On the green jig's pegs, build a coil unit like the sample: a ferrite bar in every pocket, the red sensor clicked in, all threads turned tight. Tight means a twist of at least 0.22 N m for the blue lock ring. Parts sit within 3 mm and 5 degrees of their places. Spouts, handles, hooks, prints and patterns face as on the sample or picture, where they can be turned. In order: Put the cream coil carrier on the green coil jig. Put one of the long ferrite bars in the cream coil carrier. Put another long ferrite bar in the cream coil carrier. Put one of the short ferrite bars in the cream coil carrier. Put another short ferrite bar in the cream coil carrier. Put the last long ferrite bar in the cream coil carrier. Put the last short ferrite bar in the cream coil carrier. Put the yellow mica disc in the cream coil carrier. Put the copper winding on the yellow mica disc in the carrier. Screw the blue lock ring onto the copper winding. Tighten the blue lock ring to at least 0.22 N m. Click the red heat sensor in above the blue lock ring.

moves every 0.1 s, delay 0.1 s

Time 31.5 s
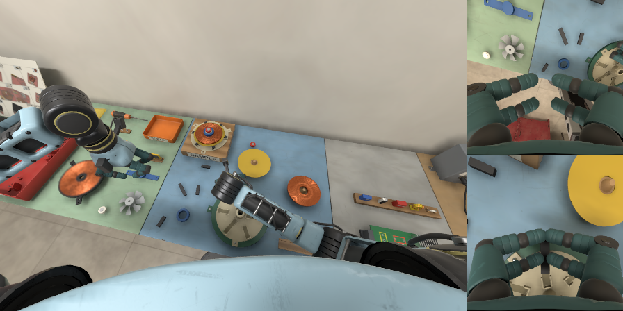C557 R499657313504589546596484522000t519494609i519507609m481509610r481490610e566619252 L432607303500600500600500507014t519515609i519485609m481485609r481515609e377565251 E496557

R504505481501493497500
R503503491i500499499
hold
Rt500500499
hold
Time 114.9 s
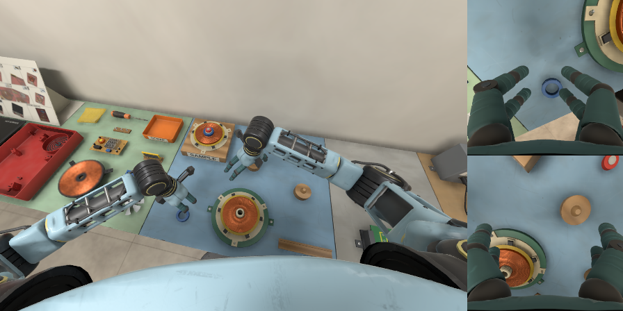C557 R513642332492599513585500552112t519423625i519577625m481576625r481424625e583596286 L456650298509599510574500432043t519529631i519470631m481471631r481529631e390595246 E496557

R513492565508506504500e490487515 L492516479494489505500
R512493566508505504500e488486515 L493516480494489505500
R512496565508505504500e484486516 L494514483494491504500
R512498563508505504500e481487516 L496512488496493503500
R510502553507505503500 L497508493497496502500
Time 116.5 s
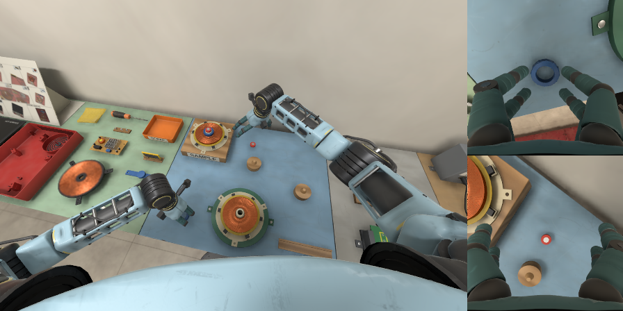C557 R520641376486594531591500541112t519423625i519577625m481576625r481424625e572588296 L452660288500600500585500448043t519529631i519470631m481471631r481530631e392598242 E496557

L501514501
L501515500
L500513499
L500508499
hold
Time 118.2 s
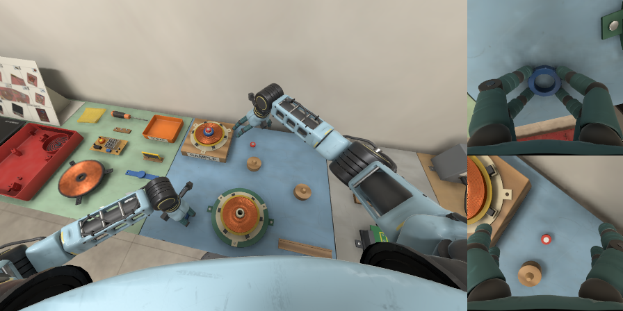C557 R520641376486594531591500541112t519423625i519577625m481576625r481424625e572588296 L452666289500600500585500448029t519522631i519477631m481477631r481523631e393599242 E496557

L500499499t500483493i500527488m500528488r500473488
L500493499i500526489m500526489
L503485499r500475489e498496505
L515475499
L530469499500501500500
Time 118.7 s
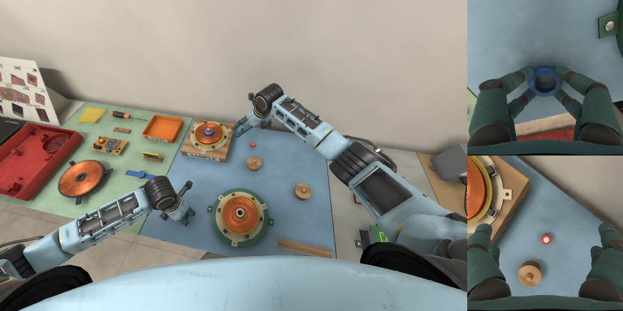C557 R520641376486594531591500541112t519423625i519577625m481576625r481424625e572588296 L453663289500600500585500448025t520520630i519479630m481479630r481521630e393599242 E496557

L545469499500502500500
R501500499 L556474499500503500500
L564480499500503500500
L567485499500503500500e555523531
L568489499500503500500
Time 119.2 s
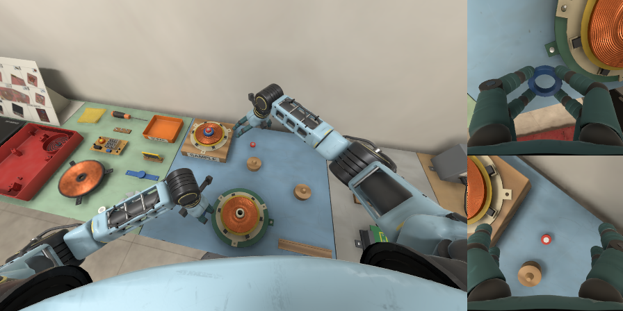C557 R520641376486594531591500541112t519423625i519577625m481576625r481424625e572588296 L475652289500600500583500445025t520520630i519479630m481479630r481521630e409608253 E496557

L568493499500503500500
L566497498500503500500
L562500498500503499500
L548503498501503499500
L533505499t498486495i501525489m501525489r501475489
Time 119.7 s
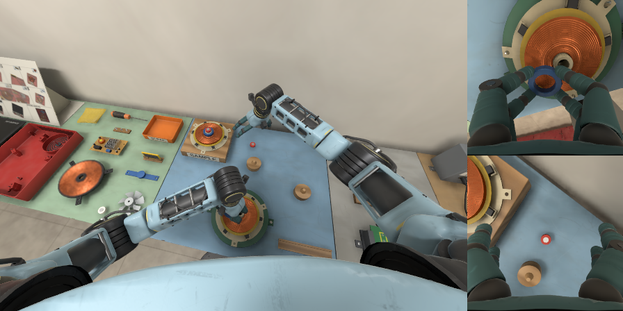C557 R520641376486594531591500541112t519423625i519577625m481576625r481424625e572588296 L500651288499600499581500441025t520519629i519479630m481479630r481521630e429612261 E496557

L517505499
hold
hold
hold
Li501525489m501525489r501475489
Li501525489m501525489r501475489
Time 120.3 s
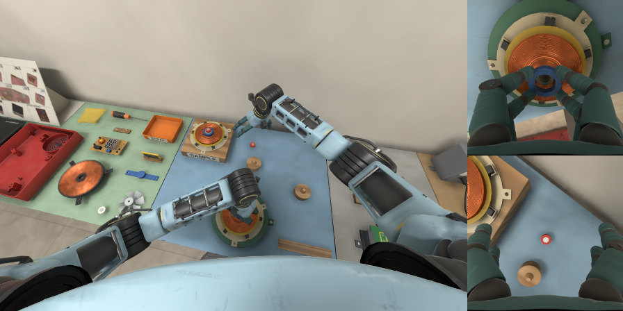C557 R520641376486594531591500541112t519423625i519577625m481576625r481424625e572588296 L506652288500600500580500441024t520520630i519479630m481479630r481521630e436613262 E496557

Li501525489m501525489r501475489
L499501499i501525489m501525489r501475489
L498504499i501525489m501525489r501475489
L499507499i502525490m502525489r502475489
L499510499i502525490m502525489r502475489
L499511499i502525490m502525489r502475489
L499510499i502525489m502525489r502475489
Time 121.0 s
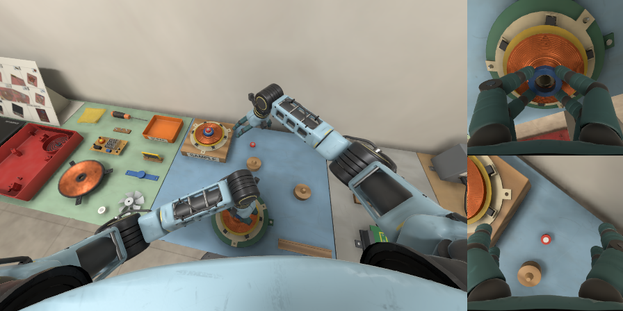C557 R520641376486594531591500541112t519423625i519577625m481576625r481424625e572588296 L506654289500600500580500441024t520520630i519479630m481479630r481521630e436613261 E496557

Li502525489m502525489r502475489
Li502525489m502525489r502475489
Li502525489m502525489r502475489
Li502525489m502525489r502475489
Li502525489m502525489r502475489
L500501499500503500500i502525489m502525489r502475489e498498504
L500501499500515500500i502525489m502525489r502475489e496495510
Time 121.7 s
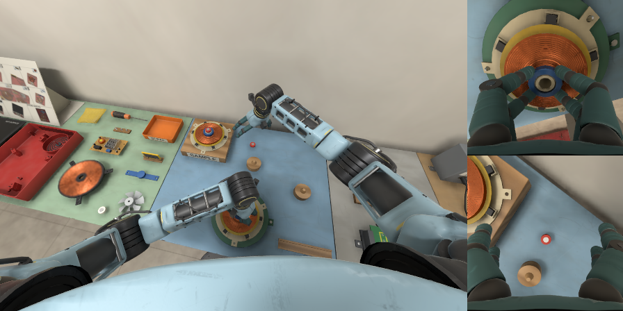C557 R520641376486594531591500541112t519423625i519577625m481576625r481424625e572588296 L506657289500600500580500441024t520520630i519479630m481480630r481521630e435613261 E496557

L500501499500531500500i502525489m502525489r502475489
L500501499500548499500i502525489m502525489r502475489
L500501499500560499500i502525489m502525489r502475489
L500501499500567499500i503525489m503525489r503475489
L500501499500569500500i503525489m503525489r503475489e492480527
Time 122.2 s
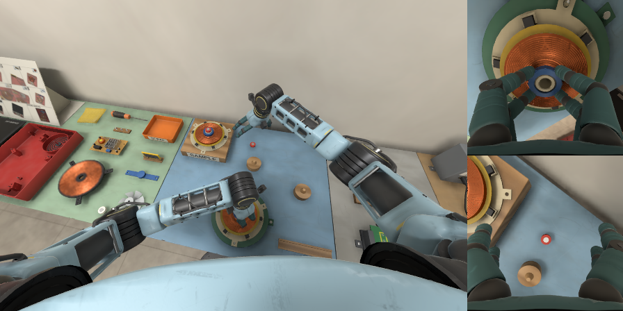C557 R520641376486594531591500541112t519423625i519577625m481576625r481424625e572588296 L506657289500600500546500411024t520520630i519479630m481480630r481521630e433610267 E496557

L500500499500570500500i503525489m503525489r503475489
L500500499499570500500i503524489m503525489r503475489
L500500499499570500500i503525489m503525489r503475489
L500500499499570500500i503524490m503525489r503475489
L500500498500569500500t497486495i503524490m503525489r503475489
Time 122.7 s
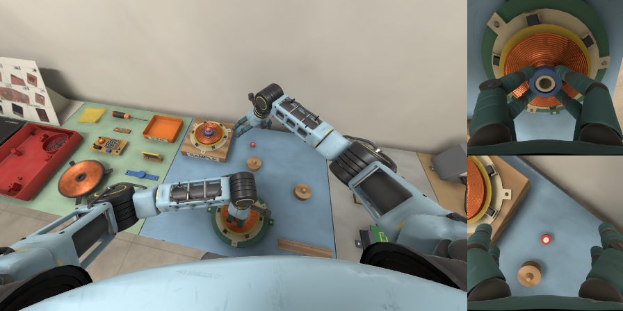C557 R520641376486594531591500541112t519423625i519577625m481576625r481424625e572588296 L506657289500600500442500418024t520520630i519479630m481480630r481521630e430600278 E496557

L500500498500569500500i503524490m503525489r503475489e499477520
L500500499500569500500i503524490m503525489r503475489
L499500499499569500500i503524490m503525489r503475489
L499500499499569500500i503524490m503525489r503475489
L499500499499569500500i503524490m503525489r503475489
